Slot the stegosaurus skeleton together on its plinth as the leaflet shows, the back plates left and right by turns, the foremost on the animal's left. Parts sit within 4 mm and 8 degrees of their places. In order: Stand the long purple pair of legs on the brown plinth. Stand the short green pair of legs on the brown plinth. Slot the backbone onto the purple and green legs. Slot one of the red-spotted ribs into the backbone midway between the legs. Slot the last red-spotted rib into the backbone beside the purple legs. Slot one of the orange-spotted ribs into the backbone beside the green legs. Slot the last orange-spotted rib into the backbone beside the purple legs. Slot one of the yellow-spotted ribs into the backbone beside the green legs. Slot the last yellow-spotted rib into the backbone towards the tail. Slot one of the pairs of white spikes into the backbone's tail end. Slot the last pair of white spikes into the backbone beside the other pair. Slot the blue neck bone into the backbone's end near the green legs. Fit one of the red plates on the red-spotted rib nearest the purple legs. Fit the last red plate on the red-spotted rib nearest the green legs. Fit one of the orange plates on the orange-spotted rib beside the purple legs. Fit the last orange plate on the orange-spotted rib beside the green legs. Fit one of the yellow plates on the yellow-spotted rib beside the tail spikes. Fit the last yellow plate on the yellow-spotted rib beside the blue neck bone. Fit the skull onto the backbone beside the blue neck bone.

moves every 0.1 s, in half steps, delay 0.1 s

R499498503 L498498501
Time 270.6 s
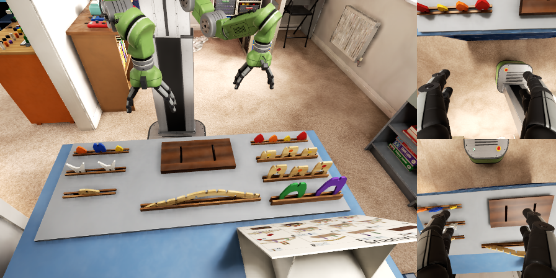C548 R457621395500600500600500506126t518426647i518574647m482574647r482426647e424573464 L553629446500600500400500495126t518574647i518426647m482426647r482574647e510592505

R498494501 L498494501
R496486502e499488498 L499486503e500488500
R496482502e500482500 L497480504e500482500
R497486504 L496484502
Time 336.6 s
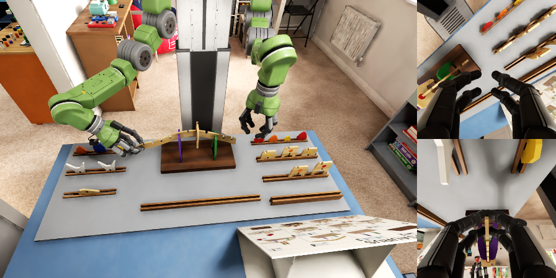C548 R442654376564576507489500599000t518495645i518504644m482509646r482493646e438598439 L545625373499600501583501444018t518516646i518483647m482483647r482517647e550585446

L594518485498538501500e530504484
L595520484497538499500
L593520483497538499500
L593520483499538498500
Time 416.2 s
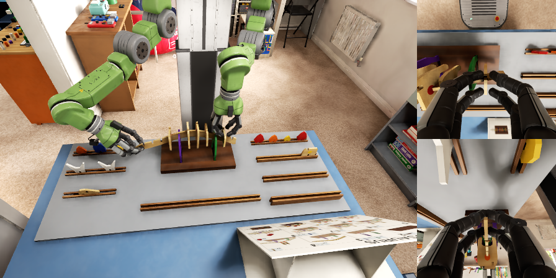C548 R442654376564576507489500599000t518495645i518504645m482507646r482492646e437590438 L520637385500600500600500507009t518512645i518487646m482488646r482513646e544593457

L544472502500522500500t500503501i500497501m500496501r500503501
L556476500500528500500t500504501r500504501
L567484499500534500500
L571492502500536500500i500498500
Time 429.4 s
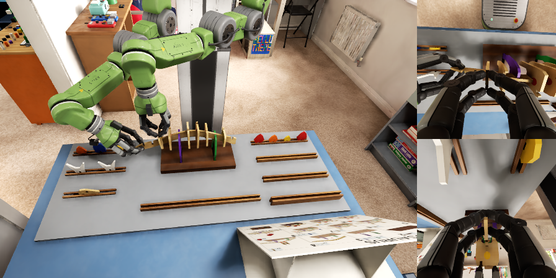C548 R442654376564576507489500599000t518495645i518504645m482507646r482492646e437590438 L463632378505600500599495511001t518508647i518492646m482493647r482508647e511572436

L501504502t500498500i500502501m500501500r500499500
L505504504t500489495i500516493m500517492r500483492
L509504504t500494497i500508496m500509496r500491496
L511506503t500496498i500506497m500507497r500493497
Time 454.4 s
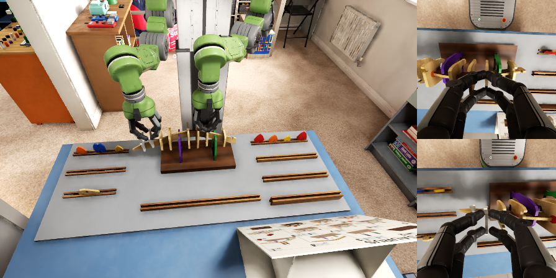C548 R455635377508600500599492511006t518489646i518511646m482511646r482491647e454594451 L504630382500600500599500512000t518503645i518494646m482495646r482505646e537583450

Rt500504500i500495500m500496500
R500500500t500504500i500495500m500495500
R503504501t500505498i500492497m500492497r500508497
R503506501t500514492i500478488m500477487r500523487
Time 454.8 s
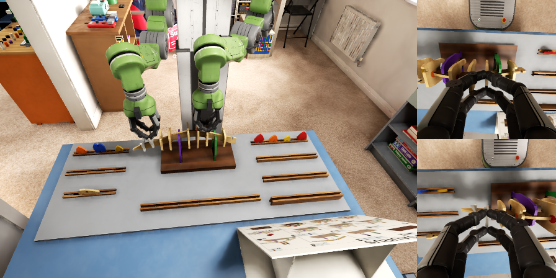C548 R455634377506600501599494511000t518493646i518508647m482508647r482494647e454594451 L504630382500600500599500512000t518503645i518494646m482495646r482505646e537583450

R505506502t500518491i500474485m500473484r500527484
R508506503t500510495i500484492m500482491r500517491
R508506503t500516492i500476486m500475486r500525485
R505510502t500520488i500470480m500468480r500532479
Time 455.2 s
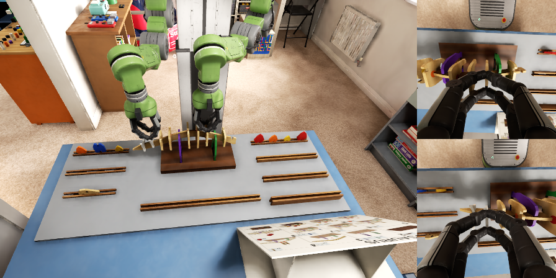C548 R455635377506600500599494511000t518495646i518506646m482506646r482496646e454595451 L504630382500600500599500512000t518503645i518494646m482495646r482505646e537583450

R504512503t500523486i500467477m500465477r500535476
R501514502t500525484i500464474m500463473r500537472
R501512502
R501508502
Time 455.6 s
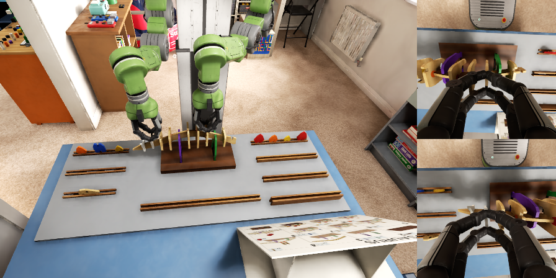C548 R456637377506600500599494511000t518496645i518505646m482506646r482496646e454596451 L504630382500600500599500512000t518503645i518494646m482495646r482505646e537583450

hold
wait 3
R502498504t500521487i500467478m500466477r500534476
R501490502t500508494i500483490m500483489r500517489
R499486503500498500500t500493500i500504498m500503498r500495498
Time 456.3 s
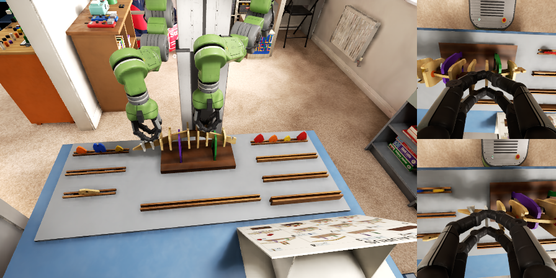C548 R456637377506600500599494511000t518496645i518505646m482506646r482496646e454596451 L504630382500600500599500512000t518503645i518494646m482495646r482505646e537584450

R495484503498494501500t500488501i500511500m500511500r500487500 Lm500537473r500463473
R487486505498488501500i500512501r500488501 L502498504t500484490i500527483m500528482r500472482
R479484504498480501500i500509502 L502492504t500500498i500507495m500506495r500494495
R470486507498472501500t500497501m500504501 L504490503500502500500t500512501i500491500m500490500r500510500
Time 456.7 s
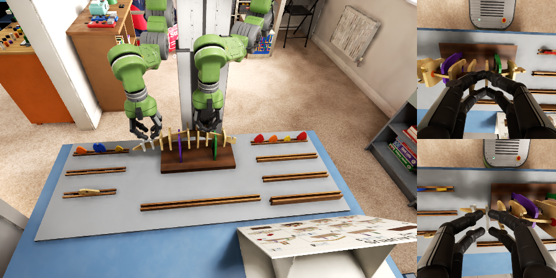C548 R455635377506600500599494516011t518486646i518513645m482513646r482487646e454594451 L504629383500600500599500512000t518503645i518494646m482495646r482505646e537583450

R464488509498466501500 L505490502499504503500t500512501i500489501m500488500r500512500e502506499
R463494510499462503500e493492504 L509492504498512505500r500510501
R462496509499462503500e493500499 L513492504499518507500r500506501
R460502510499462503500e492506497 L522492504498526510500e507502501
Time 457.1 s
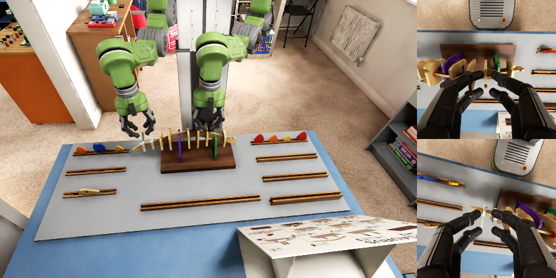C548 R448633378505600500592495538018t518483647i518516646m482517646r482484646e452591452 L504628383498600500600502508014t518515646i518486646m482486646r482515646e538584451

R459504508498462501500 L527494504497530511500
R461508507498460501500 L528498506496534513500
R462510509497460504500 L531498507494534514500
R460512510497462504500 L531500507493534513500
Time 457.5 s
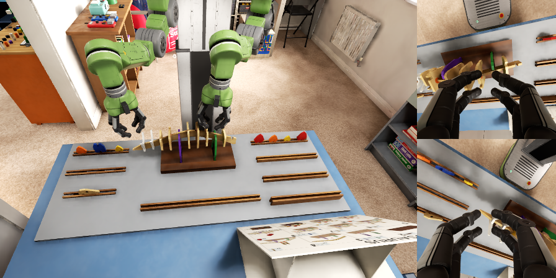C548 R439634380505600501578496562018t518483647i518517646m482517646r482483646e451592452 L509627383490600499599509487017t518517647i518484647m482483646r482517646e541586453

R460514510499462503500 L530502505493534513500
R460516510498462501500 L528504506493536513500
R460518510498462501500 L530506505493536513500
R460522510499462503500 L530508505490534512500
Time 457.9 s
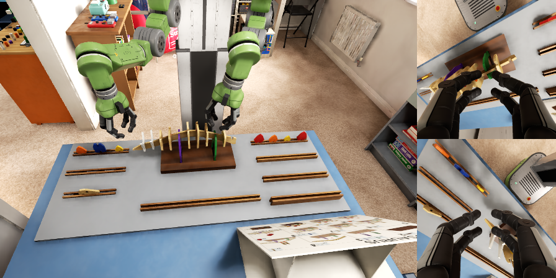C548 R430637381503600500558498581018t518483647i518517646m482517646r482483646e449592453 L514627384480598498591517462017t518517647i518484647m482483646r482517646e546590456

R461520507497462504500 L530510505489534513500
R459520508497462504500 L528512506489534513500
R460520510499462503500 L530514505488534511500
R460522510499460503500 L530516505488532511500
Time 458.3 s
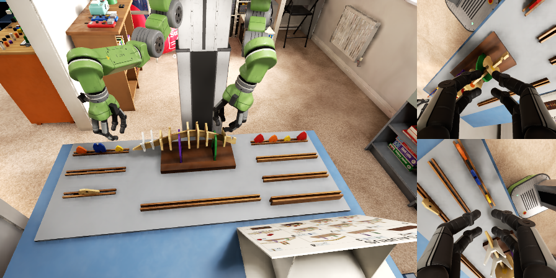C548 R422641382502600500534499594018t518483647i518517646m482517646r482483646e448592453 L520629385471596496577521440017t518517647i518484647m482483646r482517646e549594459

R462524509499462503500 L530518505486532512500
R462526509499464503500 L528522506486532512500
R463524508499466503500 L528526506486534512500
R470526507498470501500 L530528505483532511500
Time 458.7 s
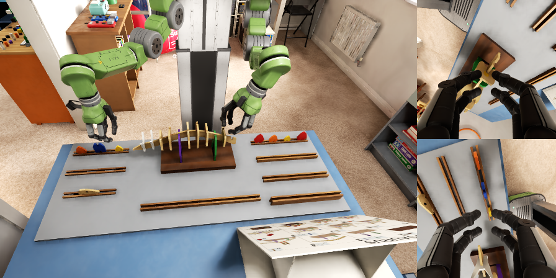C548 R413646384501600500507500600018t518483647i518517646m482517646r482483646e446593453 L526633385462592495559520422017t518517647i518484647m482483646r482517646e552599462

R478526505498478501500 L530532505483532511500
R487522505499486503500e496516497 L529538508481532512500e506512503
R496518505 L528542506481532512500
R499510503500498500500 L530542505480530510500
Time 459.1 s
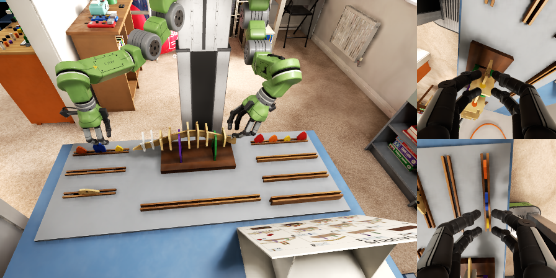C548 R408652385500600500490500600018t518483647i518517646m482517646r482483646e444595453 L531640386453588495537514408017t518517647i518484647m482483646r482517646e554603464

L528540506480528510500
L523538506482522509500
R501498502 L518532504486518507500
L511526503491512505500
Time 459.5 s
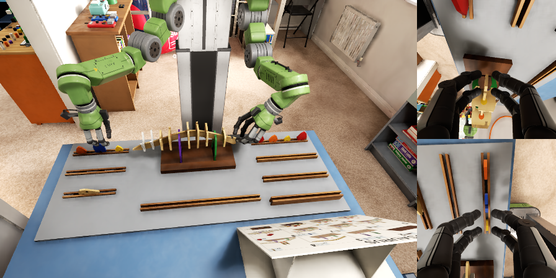C548 R408653385500600500489500599018t518483647i518517646m482517646r482483646e444596453 L536648387445583493518504402017t518517647i518484647m482483646r482517646e556608466

L503520501496506502500
L496516502498502501500
L492514502
L494508501
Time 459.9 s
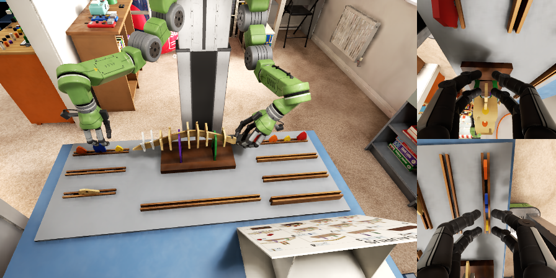C548 R408653385500600500489500599018t518483647i518517646m482517646r482483646e444596453 L537653387443582494512500401017t518517647i518484647m482483646r482517646e557610466

L498502501499500498500
hold
hold
hold
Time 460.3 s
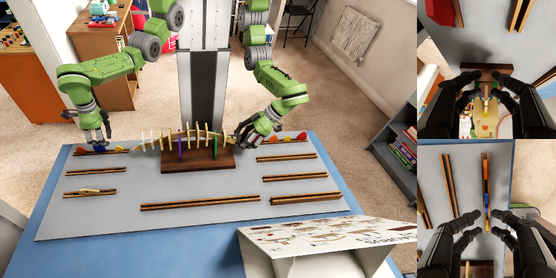C548 R408653385500600500489500599018t518483647i518517646m482517646r482483646e444596453 L536654386443582493512500401017t518517647i518484647m482483646r482517646e556610466

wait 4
L498500501
hold
hold
hold
R501506502 L496502502
R502516504 L494504501t500497500i500503500m500502500r500498500
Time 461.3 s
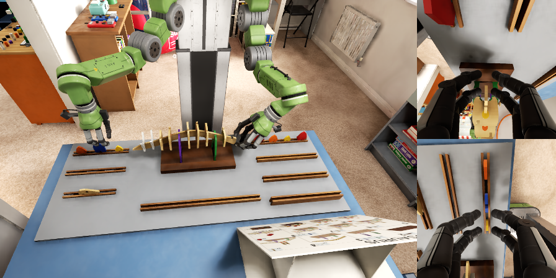C548 R408653385500600500489500599018t518483647i518517646m482517646r482483646e444596453 L536654386443582493512500401017t518517647i518484647m482483646r482517646e556610466

R502522504 L494504501t500495500i500505500m500504500r500495500
R501522502t500503500i500498500m500498500r500502500 L498502501i500505500
R501518502t500506500i500496500m500495500r500504500 Lt500495500i500505500m500504500r500495500
R501512502 Lt500495500i500505500m500504500r500495500
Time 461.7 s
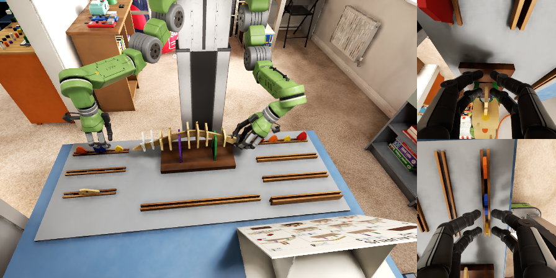C548 R408657385500600500489500599017t518483647i518516646m482517646r482484646e444598453 L535655386443582493512500401009t518512647i518487647m482486646r482513647e556611466

R501506502t500506500i500496500m500495500r500504500 Lt500495500i500505500m500504500r500495500
Rt500506500i500496500m500495500r500504500 Lt500495500i500506500m500504500r500495500
Rt500506500i500496500m500495500r500504500 Lt500496500m500505500r500499500
Rt500505500i500495500m500495500r500505500 Lt500498499i500504498m500504499r500495498
